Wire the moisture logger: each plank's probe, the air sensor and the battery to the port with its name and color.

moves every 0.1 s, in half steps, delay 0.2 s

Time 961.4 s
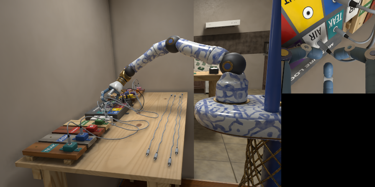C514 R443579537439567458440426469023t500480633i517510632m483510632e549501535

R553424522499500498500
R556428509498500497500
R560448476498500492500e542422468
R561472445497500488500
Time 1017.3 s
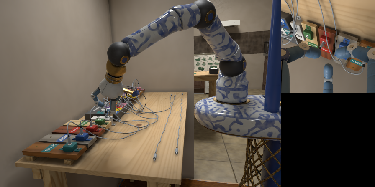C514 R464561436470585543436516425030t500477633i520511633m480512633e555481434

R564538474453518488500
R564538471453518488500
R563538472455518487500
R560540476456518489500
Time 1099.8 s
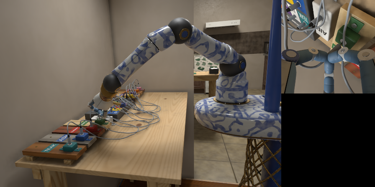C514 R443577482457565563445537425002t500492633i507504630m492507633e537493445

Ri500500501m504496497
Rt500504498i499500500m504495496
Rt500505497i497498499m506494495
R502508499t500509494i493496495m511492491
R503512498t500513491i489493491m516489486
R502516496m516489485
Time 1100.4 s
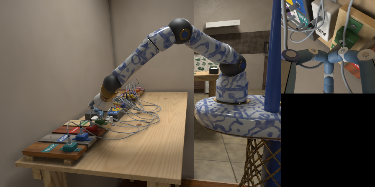C514 R443578482457565563445537425002t500491633i507504630m492506633e537493445

R501520497t500513490
R500522500i489494491
R501526502500500500500m517489485
R500530500
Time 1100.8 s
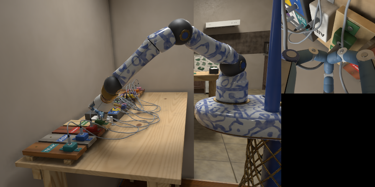C514 R443579481457564563445537425001t500492633i505503629m492506633e537494444

R498528501
hold
hold
R499518503
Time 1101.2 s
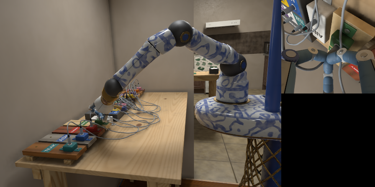C514 R443581481456564563445537425001t500491633i504503629m491505633e537496444

R499510503
R499506503
R499502503
R501500502
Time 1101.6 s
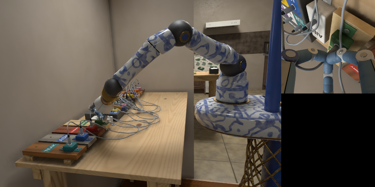C514 R443581481457564563445537425001t500491633i505503629m491505633e537495444

R501500502t500514490
Rt500510493i494496495m513491489
hold
Rt500510493
hold
Rm513491490
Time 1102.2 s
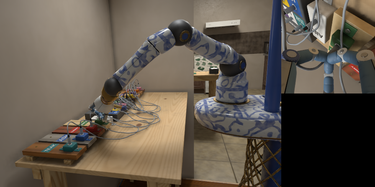C514 R443580481457564563445537425001t500492633i505504630m492506634e537495444

Rt500505495i498498497m508494492
Rt500496498i505502501m499499497
Rt500490499i510505503m492503499
Rt500489501i510505503m491503500
Rt500492501i508504503m491503501
R498502501t500497500i506503501m496502500
Ri504503501m499501500
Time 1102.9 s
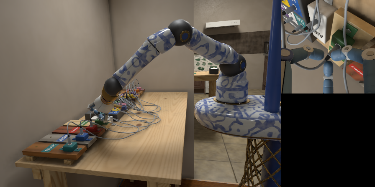C514 R443580481457564563445537425018t500482633i514508632m485509632e537495444

R502500499i503502501
R505494492m501500500
R510482485
R516468476i499500500
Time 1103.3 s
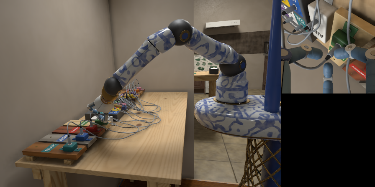C514 R444579480457564563445537425024t500481632i518510633m483510632e538494444

R524458470t500497500i501501499m497501500
R528442460
R533428453t500497500i502501500
R543420451m498501500
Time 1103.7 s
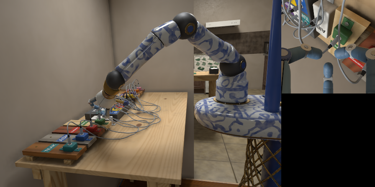C514 R447571475457564563445537425026t500479632i518511633m482510632e541489443

R557422450t500498500i502501500m498502500
R574436456t500492500i507504500m493504500
R591452465t500489504i511506505m489507505
R604466471t500487508i515508511m486508511
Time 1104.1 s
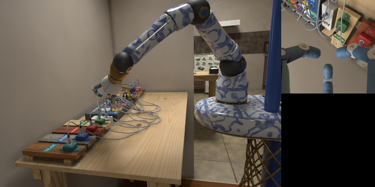C514 R458554464456564563445537425031t500476632i520512633m480512632e553477442

R612472473t500484513i516509513m484509513
R616476476t500487510i512507509m488507509
R612478478
R591482481501502497500m498501501
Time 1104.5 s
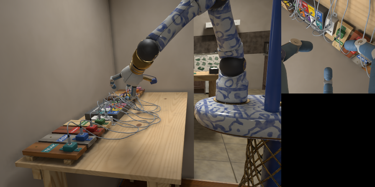C514 R481546458456564563446536424070t500458643i538522645m462522644e569464444

R565488485
R534496491t500498500
hold
hold
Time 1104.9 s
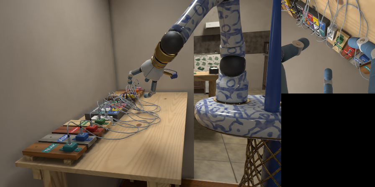C514 R499542454456564563446537424079t500454646i542524647m458524647e582456450

hold
R501502502
hold
hold
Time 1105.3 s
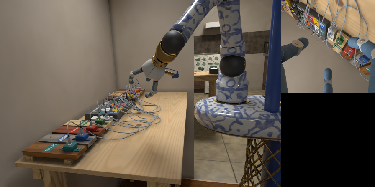C514 R499542454457564563445537425080t500452647i542524647m458524647e582456450

hold
hold
hold
hold
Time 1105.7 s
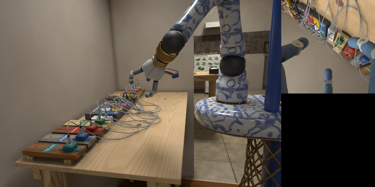C514 R499542454457564563445537425080t500452647i542524647m458524647e582456450

hold
hold
hold
hold
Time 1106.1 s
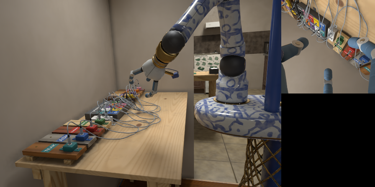C514 R499542454457564563445537425080t500452647i542524647m458524647e582456450

done
